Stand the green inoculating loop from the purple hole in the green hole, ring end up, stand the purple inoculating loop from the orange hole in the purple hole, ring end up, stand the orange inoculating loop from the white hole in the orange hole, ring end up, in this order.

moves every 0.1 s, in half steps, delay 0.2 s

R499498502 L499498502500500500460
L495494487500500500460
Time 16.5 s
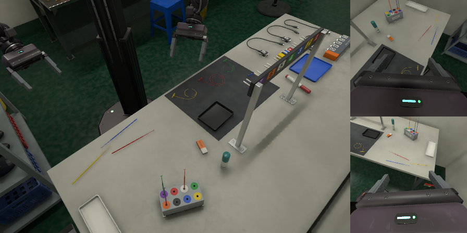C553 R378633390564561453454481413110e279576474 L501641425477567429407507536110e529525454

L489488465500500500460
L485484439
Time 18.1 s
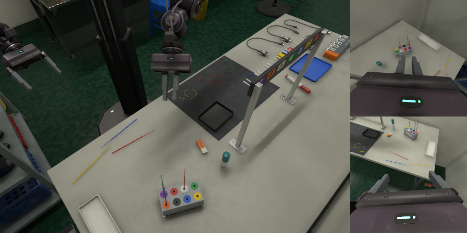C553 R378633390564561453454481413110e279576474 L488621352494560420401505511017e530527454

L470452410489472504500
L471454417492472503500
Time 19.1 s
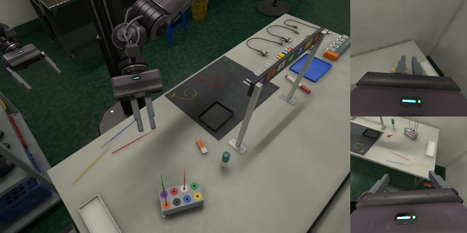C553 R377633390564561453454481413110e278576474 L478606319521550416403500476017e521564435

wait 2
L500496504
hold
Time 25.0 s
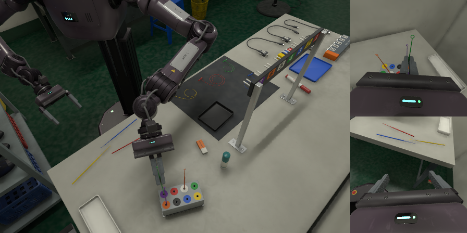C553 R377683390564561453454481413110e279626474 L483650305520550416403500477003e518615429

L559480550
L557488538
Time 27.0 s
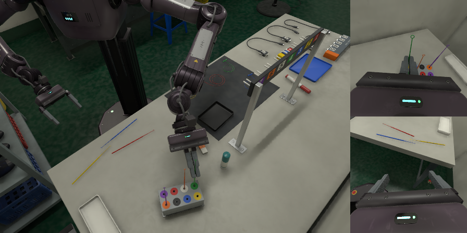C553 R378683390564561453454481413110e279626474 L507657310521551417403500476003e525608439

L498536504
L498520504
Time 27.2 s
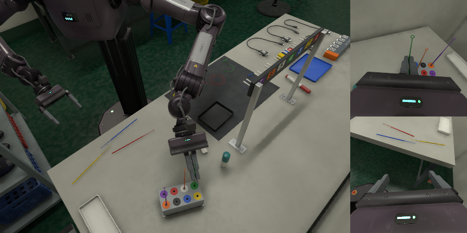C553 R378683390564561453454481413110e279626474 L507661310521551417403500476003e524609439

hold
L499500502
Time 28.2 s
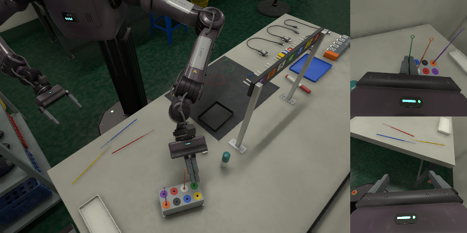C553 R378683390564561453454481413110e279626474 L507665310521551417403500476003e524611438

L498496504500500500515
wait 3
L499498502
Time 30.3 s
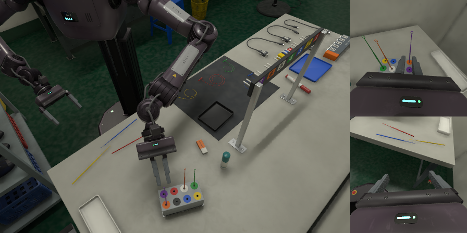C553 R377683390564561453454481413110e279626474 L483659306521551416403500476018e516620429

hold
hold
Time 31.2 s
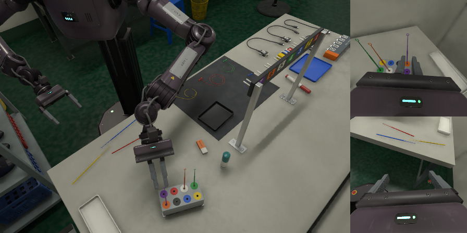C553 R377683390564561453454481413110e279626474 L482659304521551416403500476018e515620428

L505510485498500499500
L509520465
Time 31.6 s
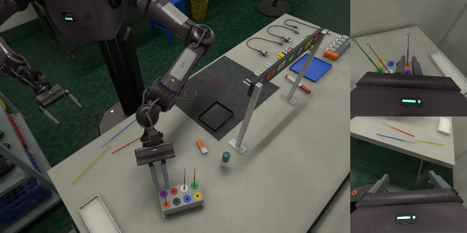C553 R378683390564561453454481413110e279626474 L483662300521550416403500476018e513622426

L504510482
L500500496
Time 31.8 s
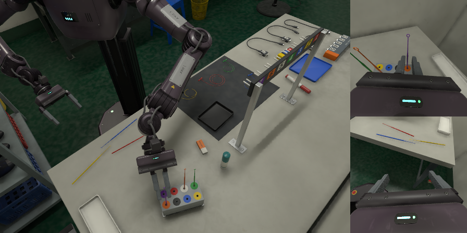C553 R377683390564561453454481413110e279626474 L484664297521550416403500477018e512622425

L501498503
hold
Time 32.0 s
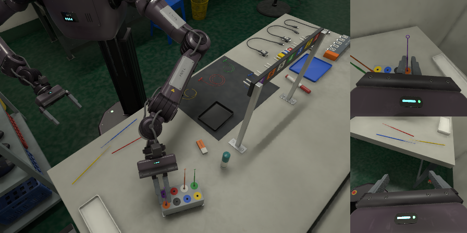C553 R378683390564561453454481413110e279626474 L485665295520549415403500477006e510623423

hold
hold
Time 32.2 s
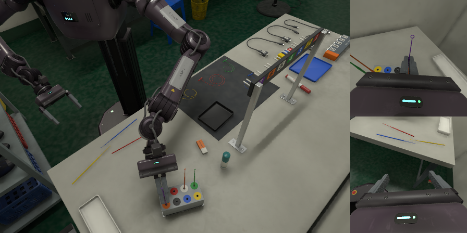C553 R377683390564561453454481413110e279626474 L485665295520549415403500477003e510623423

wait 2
L499478502
L499458502
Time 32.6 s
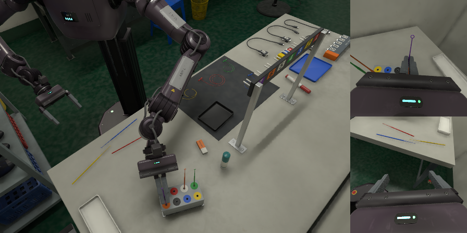C553 R377683390564561453454481413110e279626474 L485665295520549415403500477003e510623423

L501444503
L498442504
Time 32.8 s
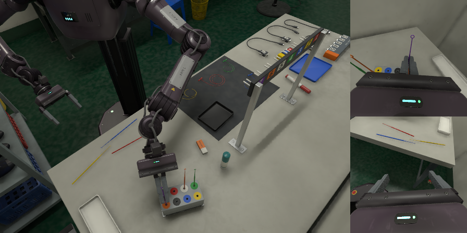C553 R378683390564561453454481413110e279626474 L485662295520549415403500477003e510623423

L497448507
L496460514
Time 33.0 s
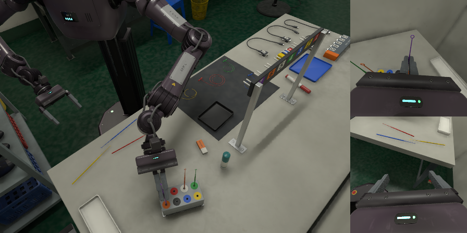C553 R378683390564561453454481413110e279626474 L485655295520549415403500477003e512621423

L494474524
L491486535
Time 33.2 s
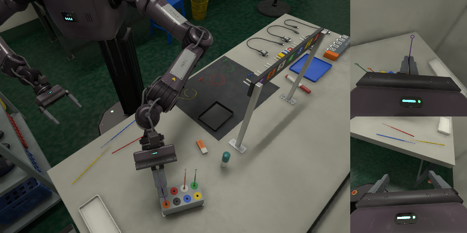C553 R377683390564561453454481413110e279626474 L484650296520549415403500477003e513620424

L491502535498500499500
L492512527
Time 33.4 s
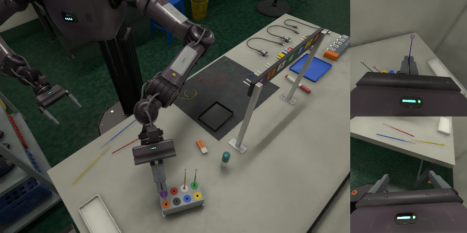C553 R377683390564561453454481413110e279626474 L484649299520549415403500477003e513619424

L495512515
hold
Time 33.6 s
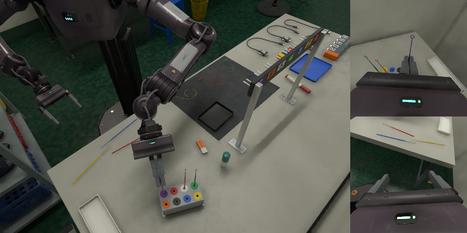C553 R378683390564561453454481413110e279626474 L483650302520549415403500477003e515618427

hold
hold
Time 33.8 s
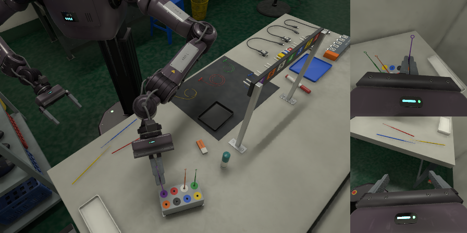C553 R377683390564561453454481413110e279626474 L482651303520549415403501477003e516618428

hold
L500502504499498502500
L498508504
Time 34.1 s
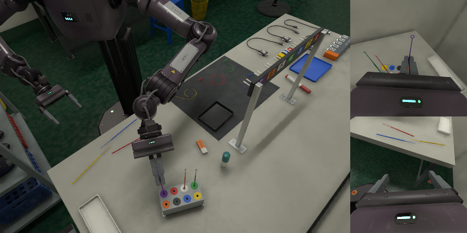C553 R377683390564561453454481413110e279626474 L482651303520549415403500477003e516618428

L498512504
L499518502
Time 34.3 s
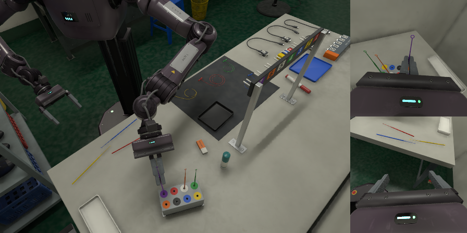C553 R378683390564561453454481413110e279626474 L483652303521549415403500476003e516618428

L499532502
L499544502
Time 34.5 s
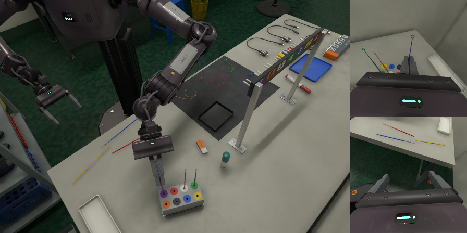C553 R377683390564561453454481413110e279626474 L482653303521549415403500476003e516619428

L499544502
L499538502
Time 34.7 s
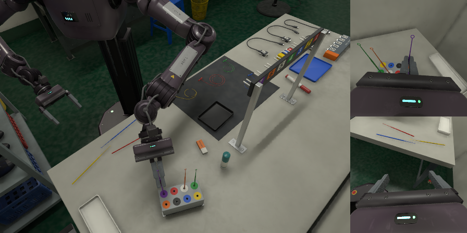C553 R377683390564561453454481413110e279626474 L482658303521549415403500476003e515620428

L498522504
hold
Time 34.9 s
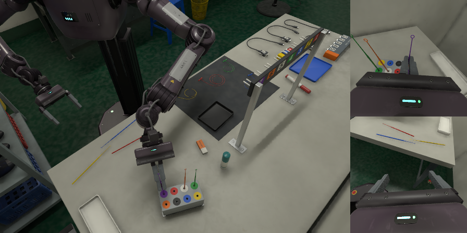C553 R377683390564561453454481413110e279626474 L482664303521549415403500476003e515621428

L498500504
hold
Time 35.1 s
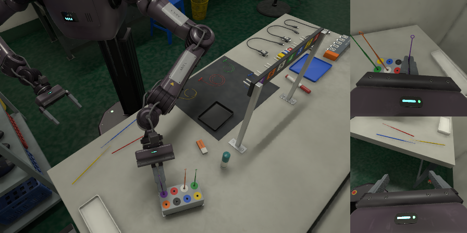C553 R378683390564561453454481413110e279626474 L482665303521549415403500476003e514621428

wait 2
L499498502500500500515
hold
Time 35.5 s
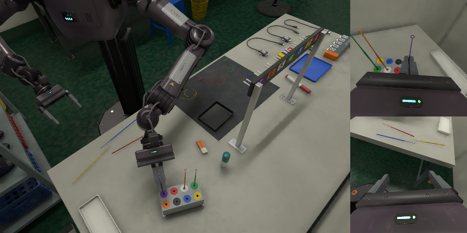C553 R377683390564561453454481413110e279626474 L482665303521549415403500476003e514621428

hold
hold
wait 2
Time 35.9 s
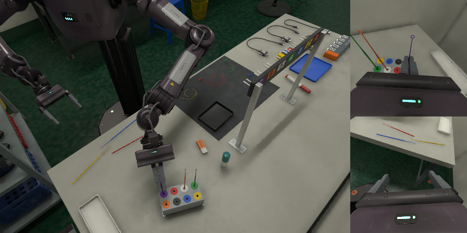C553 R377683390564561453454481413110e279626474 L482665303521549415403500476012e514622428

L498492510
L496484524
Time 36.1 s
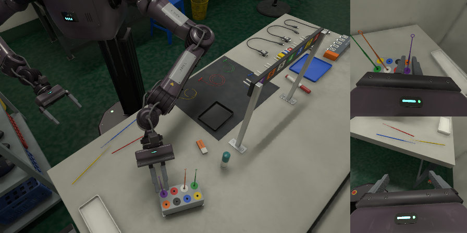C553 R377683390564561453454481413110e279626474 L482665303521549415403500476018e514622428

L499480537
L508478541
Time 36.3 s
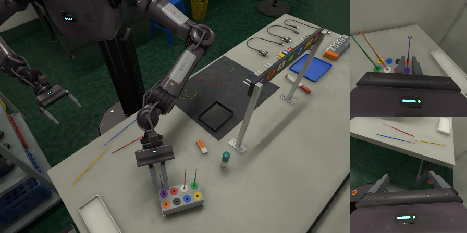C553 R377683390564561453454481413110e279626474 L482664304521549415403500476018e515621428

L526482540500496500500
L550488535500492500500
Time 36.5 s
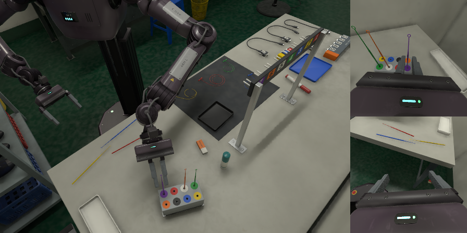C553 R377683390564561453454481413110e279626474 L482663308521549415403500476018e517619431

L560494528502490501500
L552494521502490501500
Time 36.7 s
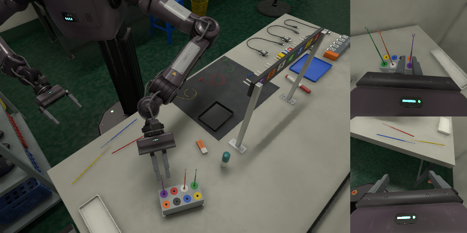C553 R377683390564561453454481413110e279626474 L484660312522549415403500475018e520616434

L535496515503492499500
L516498507
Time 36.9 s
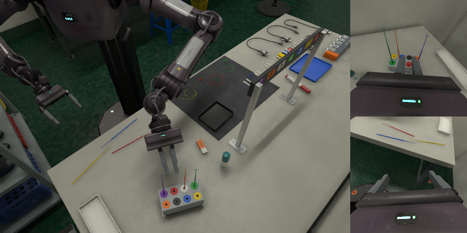C553 R378683390564561453454481413110e279626474 L491660315525549417404499471018e523613437

hold
hold
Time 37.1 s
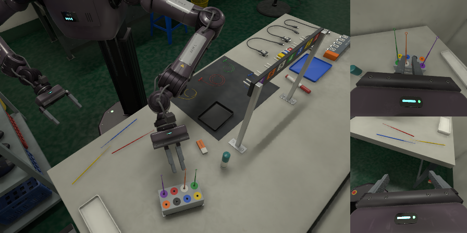C553 R378683390564561453454481413110e279626474 L496660317528550418405500468018e524611438

hold
hold
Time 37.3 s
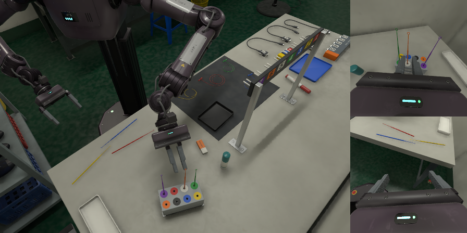C553 R377683390564561453454481413110e279626474 L496660317528550418405500468018e524611438

L505508483
L512518464
L512522462
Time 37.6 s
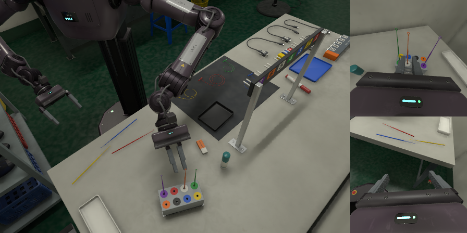C553 R378683390564561453454481413110e279626474 L496660317528550418405500468018e524611438

L510516467498500499483
L505510483
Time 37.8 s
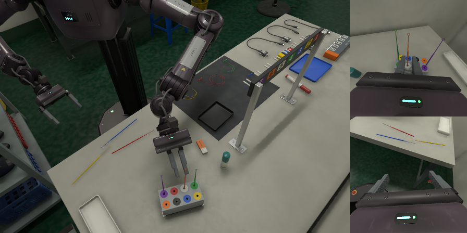C553 R378683390564561453454481413110e279626474 L497662313528550418405500468018e522614436

hold
hold
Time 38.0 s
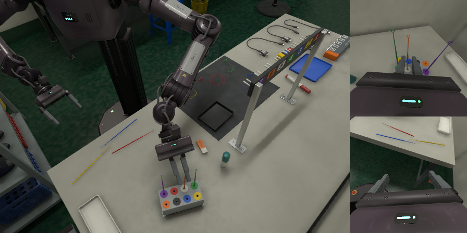C553 R378683390564561453454481413110e279626474 L499665309528550418405500468018e520616434

hold
hold
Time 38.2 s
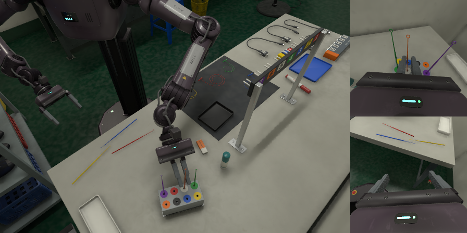C553 R378683390564561453454481413110e279626474 L499665308528550418405500468006e520617434

hold
L499498502
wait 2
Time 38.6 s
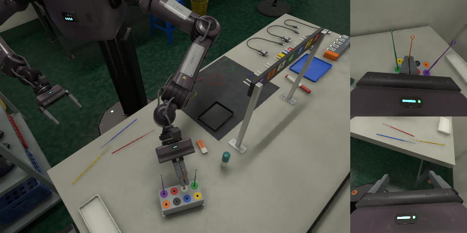C553 R378683390564561453454481413110e279626474 L499665308528550418405500468003e520617434

L499476502
L499452502
L498436504
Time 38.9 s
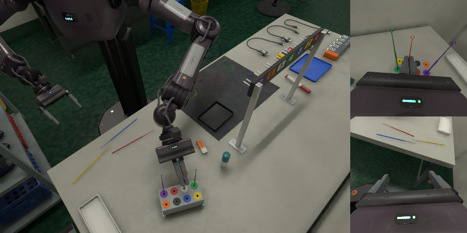C553 R378683390564561453454481413110e279626474 L499665308528550418405500468003e520617434

L498436504
L499446497499494502500
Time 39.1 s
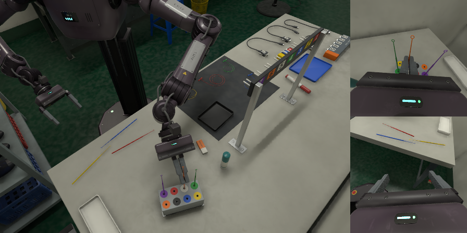C553 R378683390564561453454481413110e279626474 L499657308528549418405500468003e521614434

L498460490499486502500
L493472477500476500500
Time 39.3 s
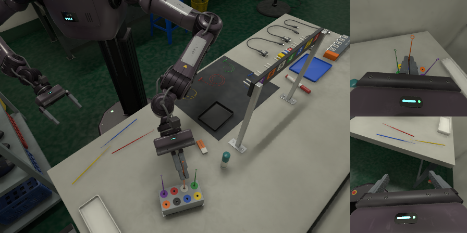C553 R378683390564561453454481413110e279626474 L499652308529549418406500467003e521613434

L489476467500470500500
L482482466500470500500
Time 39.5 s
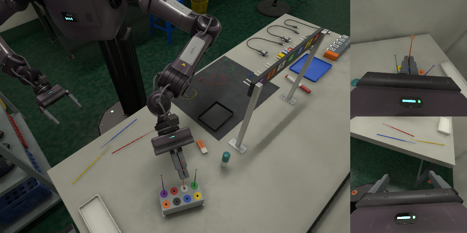C553 R378683390564561453454481413110e279626474 L499648306534549420408499461003e520614432

L481486470500470500500
L479488473500472500500
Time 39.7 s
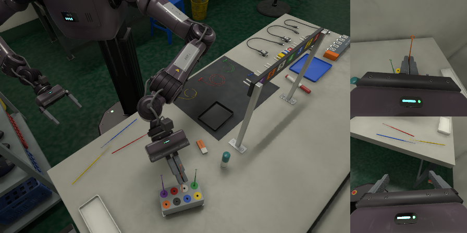C553 R378683390564561453454481413110e279626474 L498646302543550425413499450003e514618425

L479492478498472499500
L479494484499472497500
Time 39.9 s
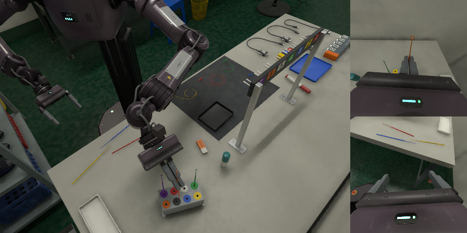C553 R377683390564561453454481413110e279626474 L496645298551550430419499441003e508621419

L479496489501472498500
L480500496500472500500
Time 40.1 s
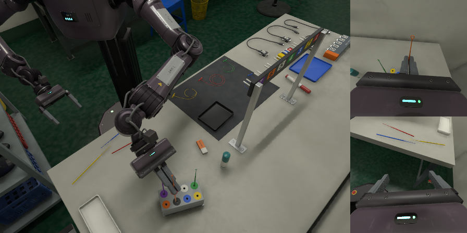C553 R377683390564561453454481413110e279626474 L493645295559550436426500432003e502621413

L480502500498472499500
L484504506498474499500
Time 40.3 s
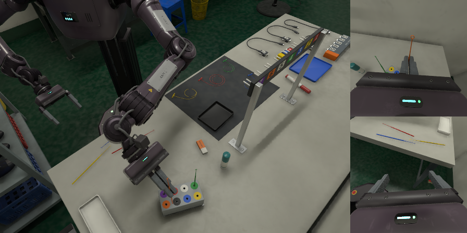C553 R377683390564561453454481413110e279626474 L491644294565550443434500425003e496620408

L487508510500474500500
L490512513500474500500
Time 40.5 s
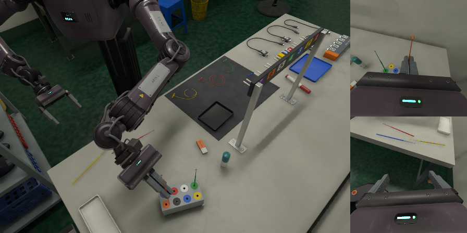C553 R377683390564561453454481413110e278626474 L489645294572549452445500417003e489619402

L492514514500476500500
L494518513500482500500
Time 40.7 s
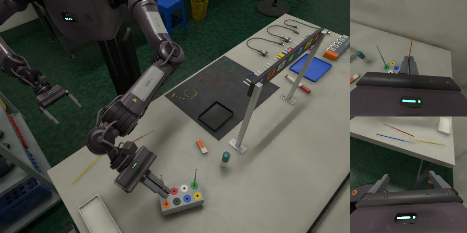C553 R377683390564561453454481413110e278626474 L488646295576549458451500413003e486619401

L498518510500488500500
L501512507500494500500
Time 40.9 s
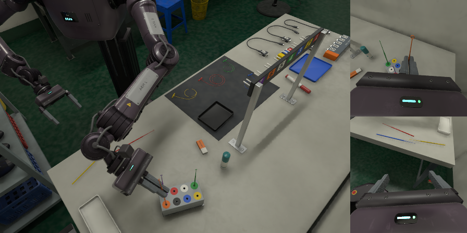C553 R377683390564561453454481413110e278626474 L487648296579549464459500409003e482618399

L500504504
hold
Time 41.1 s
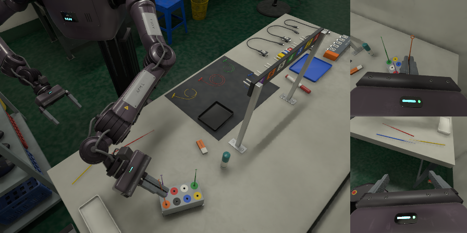C553 R377683390564561453454481413110e278626474 L487650297581549467462500407003e480618398

hold
hold
L501504503499500502500
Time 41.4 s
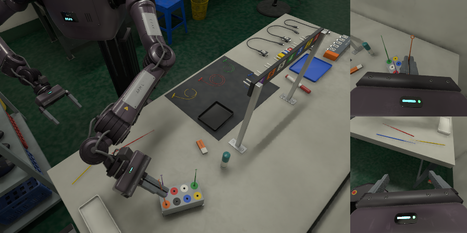C553 R377683390564561453454481413110e278626474 L487651297581549467463500407003e479618398

L501508503
L501512503
L501518503
